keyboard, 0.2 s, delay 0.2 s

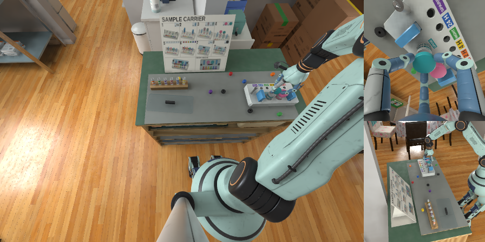R 518 549 398, 1 100 -1, 92 0 40, 42, tips 0 -29 146, 25 14 146, -25 14 146. Base. Camera 1493, 0 93 36, 100 0 0

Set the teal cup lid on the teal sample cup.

> f4 x15
